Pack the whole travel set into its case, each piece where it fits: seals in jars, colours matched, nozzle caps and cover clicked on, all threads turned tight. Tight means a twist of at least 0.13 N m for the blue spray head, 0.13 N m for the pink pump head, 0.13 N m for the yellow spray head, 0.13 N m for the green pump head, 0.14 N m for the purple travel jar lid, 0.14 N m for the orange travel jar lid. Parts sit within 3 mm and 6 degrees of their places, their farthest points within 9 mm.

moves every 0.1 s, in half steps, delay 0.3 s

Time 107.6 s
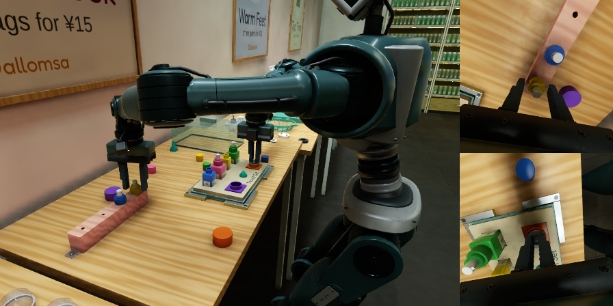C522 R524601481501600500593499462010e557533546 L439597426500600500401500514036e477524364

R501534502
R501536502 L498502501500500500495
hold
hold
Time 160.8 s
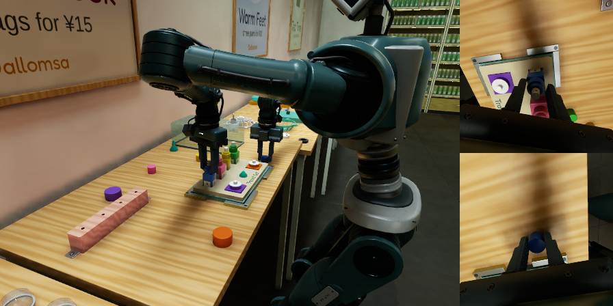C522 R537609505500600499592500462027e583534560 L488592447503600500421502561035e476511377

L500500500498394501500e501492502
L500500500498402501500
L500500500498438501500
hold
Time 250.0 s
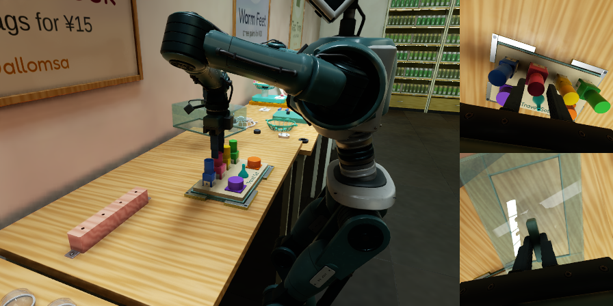C522 R482564549500600500565500576015e550517579 L493584461502600501530499595038e483504392

R525484408500538500500 L430496426
R527490408500536500500 L427502422
R528492405500536500500 L429502420e524510436
R528492405498538501500 L429502422
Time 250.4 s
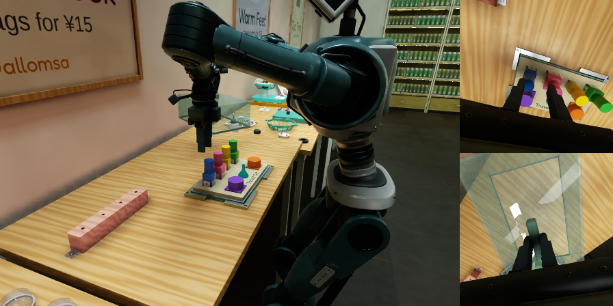C522 R487555532500600501584500555015e546511576 L483577450501600500530499595038e486501380

R527492408498538501500 L430502426499500502500
R527492408499538498500 L433504427
R527492408499538498500e462470450 L439502434
R529492407498538501500 L453502448
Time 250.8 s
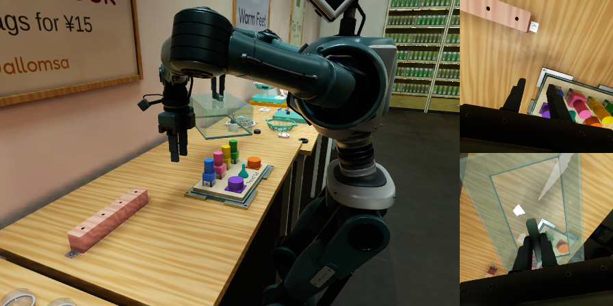C522 R493553511500600501596500529015e539507570 L467577432501600501530499595038e491504365

R527492408498536501500 L470500467
R527492408500536500500 L486500485
R527494408500538500500 L495500495
R525504410498538501500
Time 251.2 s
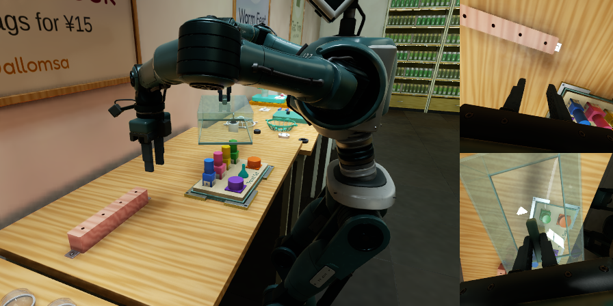C522 R499551490500600501600500501015e530501559 L455578419500600500530500595038e494508358

R524516419498534501500
R515536448500528500500 L501500502
R506550478500520500500
R501554496e491518496
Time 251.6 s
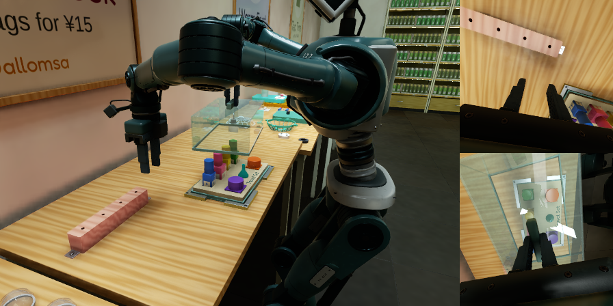C522 R504551470501600501596499473015e522496543 L453578418500600500530500595038e495508357

R500554500e492518500
R500552500500500500500
R500550500
R501542502
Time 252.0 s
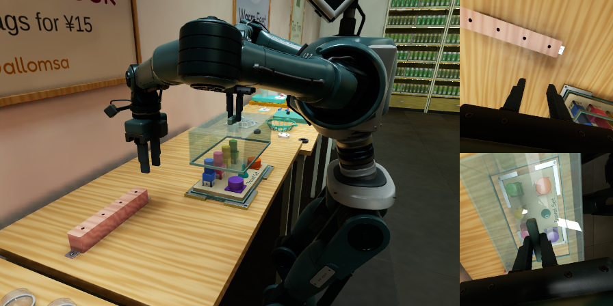C522 R506561465501600501592499461015e519498537 L453578418500600500530500595038e495508357

R501530502
R500522500
R500518500
R500510500
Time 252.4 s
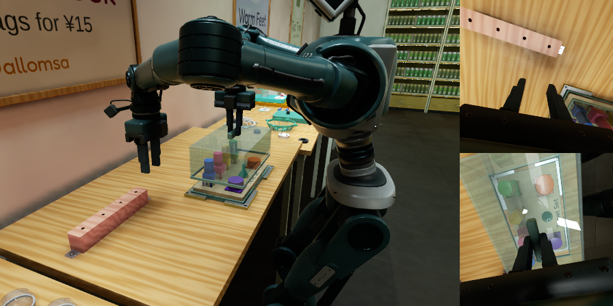C522 R506572465501600501592499461015e517503537 L453578418500600500530500595038e495508357

hold
hold
R498508501498500501500
R501516502
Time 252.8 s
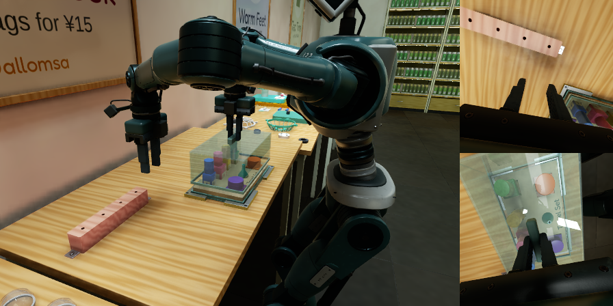C522 R506575465501600501592499461015e516505537 L453578418500600500530500595038e495508357

R501518502
R500518500
R499520498
R502522499
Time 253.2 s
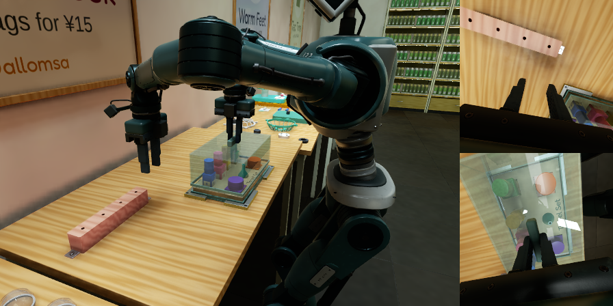C522 R506577465501600500592499461015e516506537 L453578418500600500530500595038e495508357

R502520499
R500522500
R500530500
R500538500
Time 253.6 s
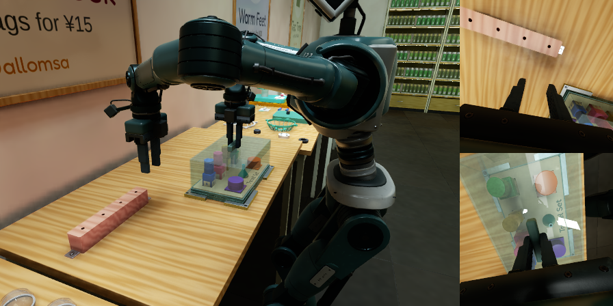C522 R506581465500600500592500461015e515508537 L454578418500600500530500595038e495508357

hold
hold
R498518501
R500504500498500499510
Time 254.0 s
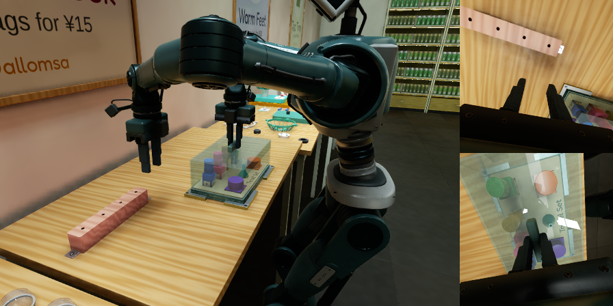C522 R506581465500600500592500461015e515509536 L454578418500600500530500595038e495508357

R500500500
hold
R500498500500500500500
hold
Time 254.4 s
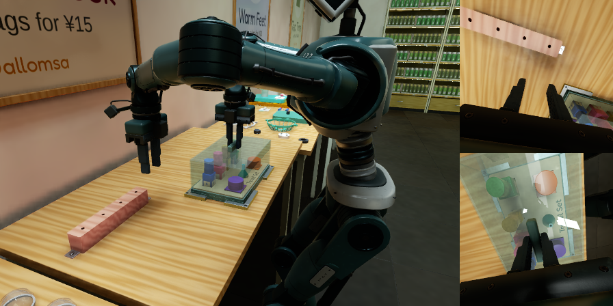C522 R506581465501600500592499461022e515509537 L453578418500600500530500595038e495508357

hold
R500494500
R501466502
R502438506500500500540
R507430525500500500540
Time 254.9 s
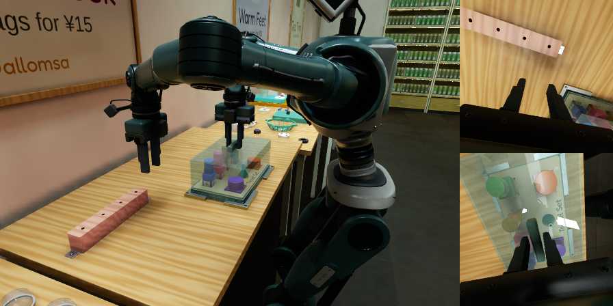C522 R506581465501600499592499462025e515509537 L453578418500600500530500595038e495508357

R512438544500500500540
R516454558500500500534e537470554
R517470562e538482556
R514482550
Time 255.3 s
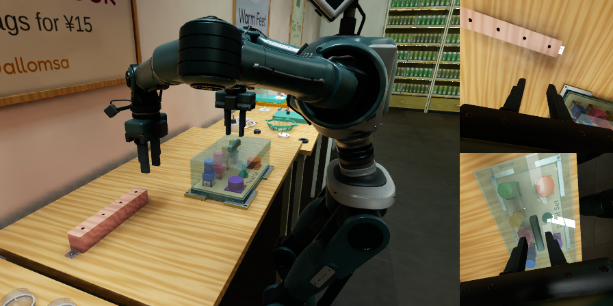C522 R507570467501600499592499462036e518503540 L453578418500600500530500595038e495508357

R509488535
R505494517
R502498506
hold
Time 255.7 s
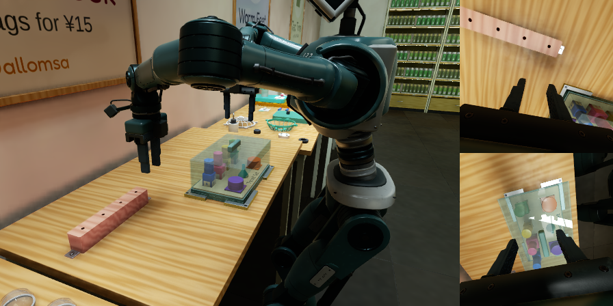C522 R510562479500600499592499462070e526499552 L454578418500600500530500595038e495508357

hold
hold
hold
hold
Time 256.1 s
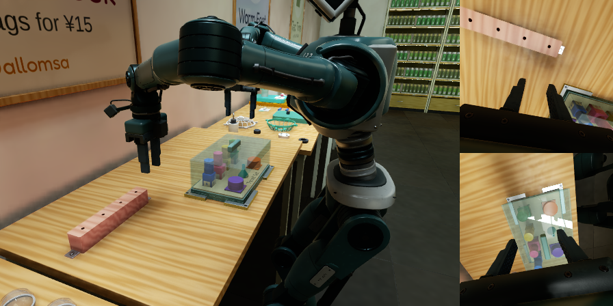C522 R511561482501600499592499462070e527499554 L453578418500600500530500595038e495508357

hold
hold
hold
hold
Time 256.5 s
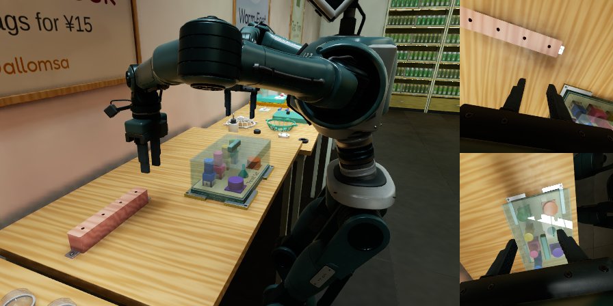C522 R511561482501600499592499462070e527499554 L453578418500600500530500595038e495508357

hold
hold
hold
hold
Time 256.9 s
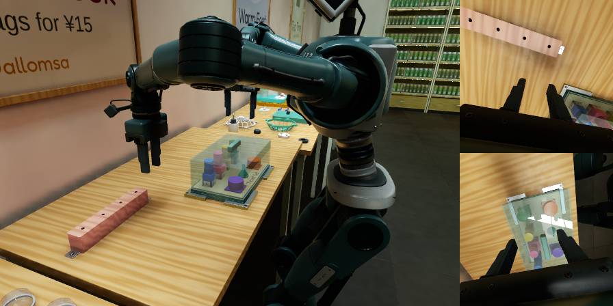C522 R511561482501600499592499462070e527499554 L453578418500600500530500595038e495508357

done
